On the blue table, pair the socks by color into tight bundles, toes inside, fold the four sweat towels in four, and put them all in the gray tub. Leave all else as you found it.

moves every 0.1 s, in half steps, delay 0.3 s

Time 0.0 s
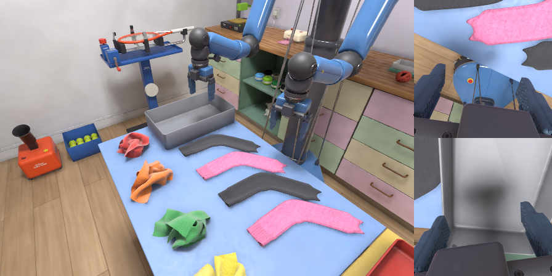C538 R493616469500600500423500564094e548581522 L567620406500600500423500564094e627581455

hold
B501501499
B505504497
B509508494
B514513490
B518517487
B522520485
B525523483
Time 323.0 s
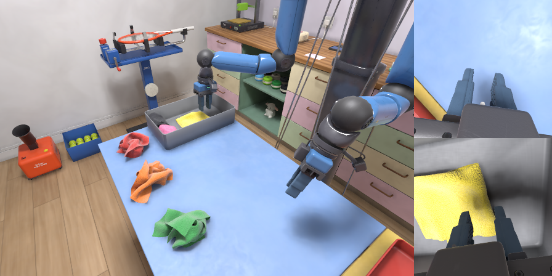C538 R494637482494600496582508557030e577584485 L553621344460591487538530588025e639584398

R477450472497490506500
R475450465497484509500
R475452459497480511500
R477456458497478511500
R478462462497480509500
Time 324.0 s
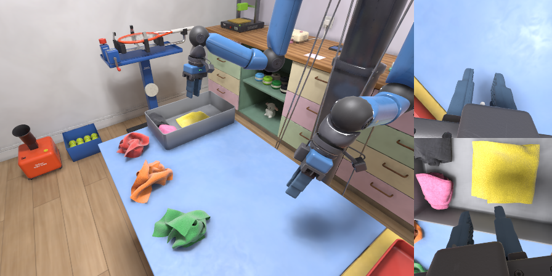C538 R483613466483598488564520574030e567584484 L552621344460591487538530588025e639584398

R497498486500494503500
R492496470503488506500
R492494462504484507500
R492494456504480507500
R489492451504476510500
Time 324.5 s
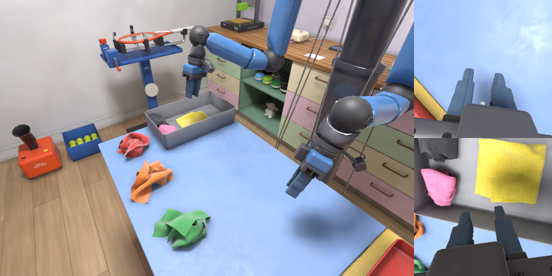C538 R482613461481597488558521579030e566584484 L553621344460591487538530588025e639584398

R488492446506476511500
R489492445507476510500
R488492444504474510500
R485492444504472510500
R483494442506472511497
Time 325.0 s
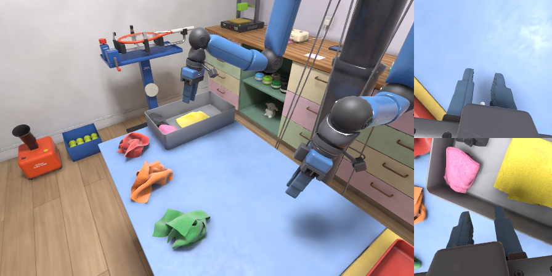C538 R479611448475596489539520590030e564583481 L553621344460591487538530588025e639584398

R483496442506474511500
R481496445506476511500
R479502449507478513500
R476510450507480515500
R474522447507480518500
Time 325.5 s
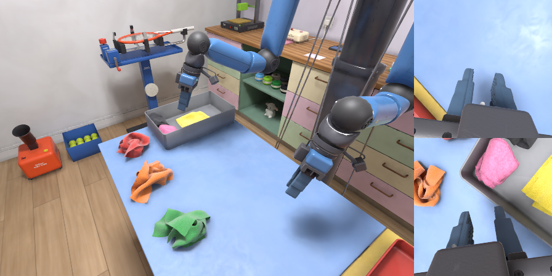C538 R474610432468594487513517598027e559582476 L553621344460591487538530588025e639584398

R471536444507480518500
R468548444507482518500
R466554445509482520500
R469556448507482518500
R472552454506484517500
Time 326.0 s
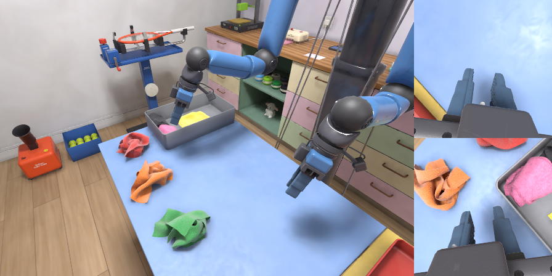C538 R466619416455588488490509599027e556581471 L553621344460591487537530588025e639584398

R477544461505486515500
R482534469504490513500
R491520486503494506500
hold
hold
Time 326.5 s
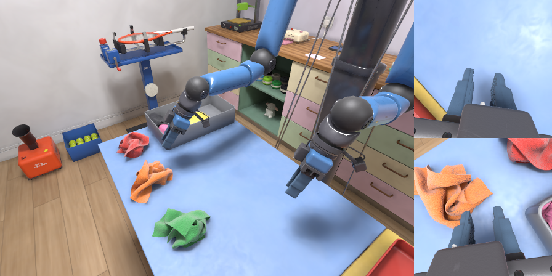C538 R459632405445582486477500597027e552579465 L553621344460591487538530588025e639584398

hold
R500500500
R498492490500498500500
R497480477500490500500
R496470463500484500500
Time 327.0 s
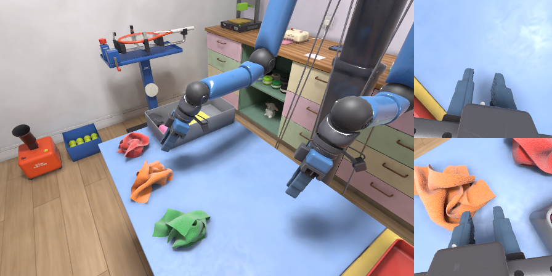C538 R459632405445582486476501597027e552579465 L553621344460591487538530588025e639584398

R498464453499480501500
R498460448499478501497
R496462446501478501500
R495470445501478501500
R496480443500478500500
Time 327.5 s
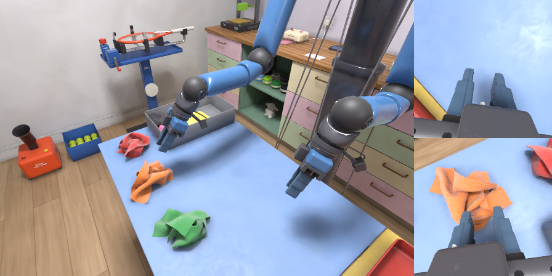C538 R458624394447582477462501592027e549577461 L553621344460591487538530588025e639584398

R497484442499480499500
R496486441500480500500
R496490443500480500500
R498492451500482500500
R499494469500488500500
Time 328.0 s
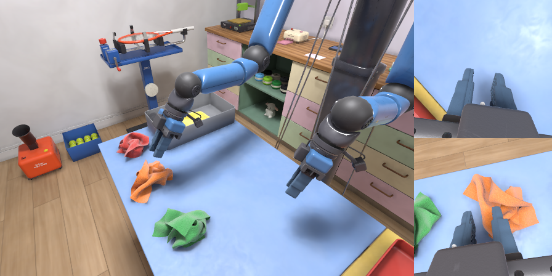C538 R457618376453582467442500581024e542572453 L553621344460591487538530588025e639584398

R500498489
hold
hold
hold
R500500500
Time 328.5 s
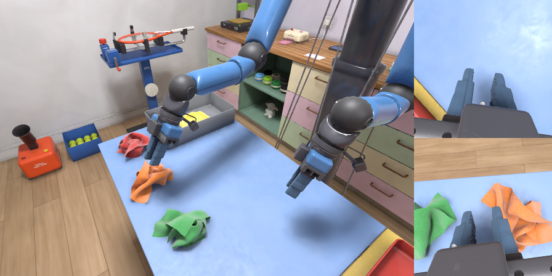C538 R457617371455582463436500577024e539568449 L553621344460591487538530588025e639584398

R500504500 L500504500
R500516500e500516500 L500516500e500516500
R500532500e500534500 L500532500e500534500
R500546500e500542500 L500546500e501542501
R500548500e500540500 L500550500e501540501
R500544500e500540500 L501544501e501540501
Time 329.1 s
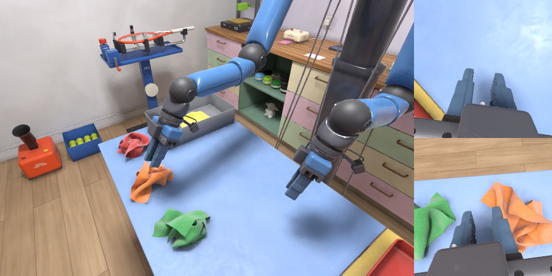C538 R457621371455582463436500577024e539572449 L553625344460591487538530588025e639588398

R500538500e500540500 L501538501e500540500
R500536500e500540500 L500538500e500540500
R500530500e500540500 L500532500e499540499
R500516500e500532500 L500516500e499530499
hold
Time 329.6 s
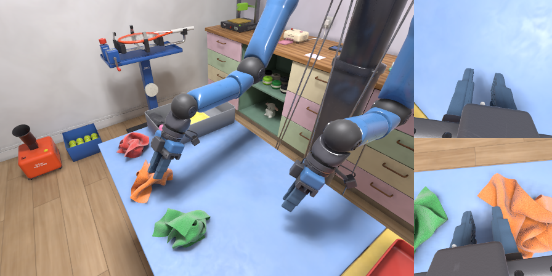C538 R457634371455582463436500577024e539583449 L553638344460591487538530588025e639599399

hold
R501500501
hold
hold
R491508492497498503500
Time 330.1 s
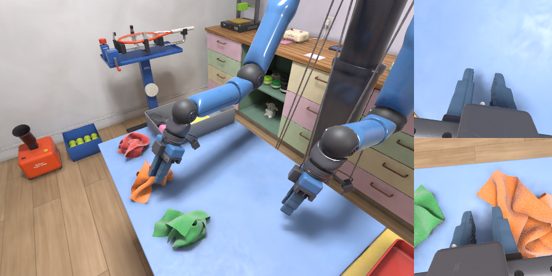C538 R457636371455582463436500577024e539587449 L553639344460591487538530588025e639603398

R480518483494498506500
R470526477492498509500
R464530474490496510500
R470530477492496509500
R476526482494498506500
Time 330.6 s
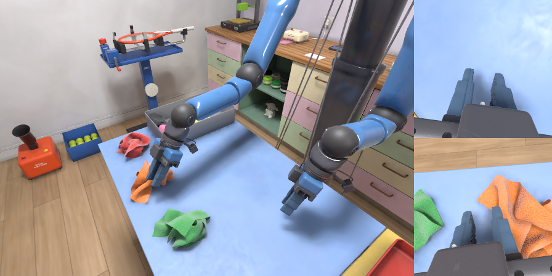C538 R452640367452578459435500576024e537585447 L553639344460591487538530588025e639603398

R483524486
R487524490
R491520495
R493516496
R497510497
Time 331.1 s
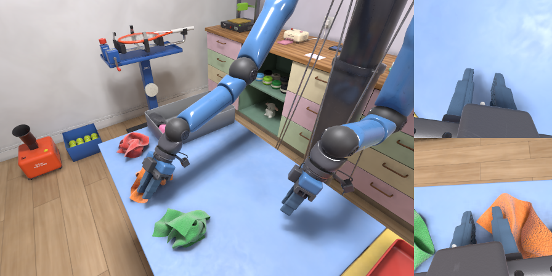C538 R446647362450575456434501575024e530577441 L552639344460591487538530588025e639603398

R499502499500500500497
hold
R501500501
R501500501500500500509
hold
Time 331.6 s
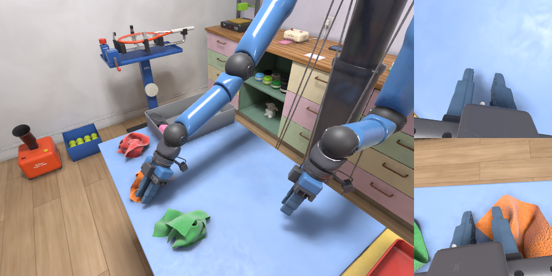C538 R445649362450574456434500575024e527573439 L552639344460591487538530588025e639603398

hold
hold
hold
hold
R500500500
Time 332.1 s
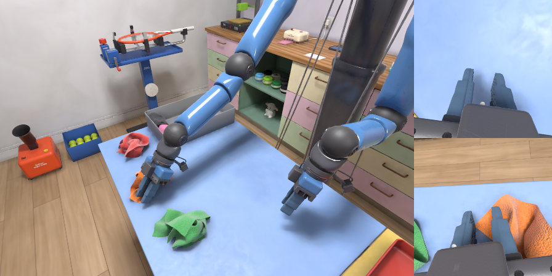C538 R445649362450574456434500575023e527574439 L552639344460591487538530588025e639603398

R500502500
R500504500
R500504500
R500502500
R500502500
R500502500
hold
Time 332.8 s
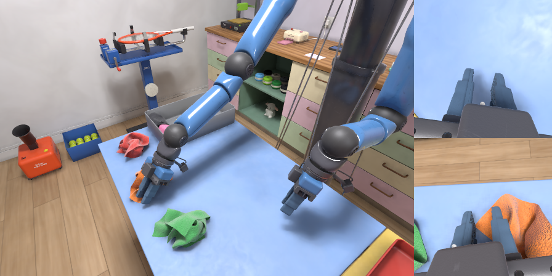C538 R445650362450574456434500575023e527573438 L552639344460591487538530588025e639603398

R500504500
hold
R501506501500500500497
hold
R501506501500500500492
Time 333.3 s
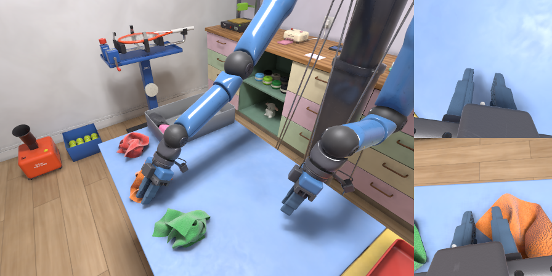C538 R445651362450574456434500575023e526572438 L553639344460591487538530588025e639603398

hold
R501506501501500499497
hold
R501506501501500499497
hold
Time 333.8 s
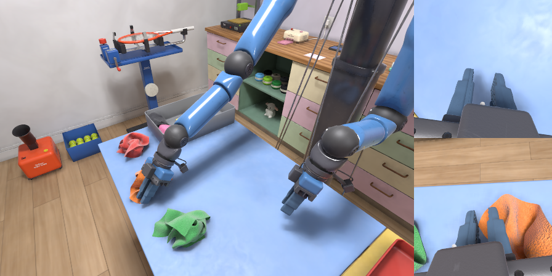C538 R445651362450574455434500575012e526572438 L553639344460591487537530588025e639603398

R501506501501500499497
hold
R503506503500500500495
hold
hold
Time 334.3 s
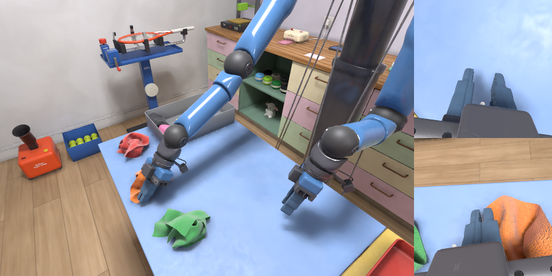C538 R445651362450574456434500575003e526571437 L553639344460591487537530588025e639603398

hold
R500508503
hold
hold
R503498506 L497496500500498503500
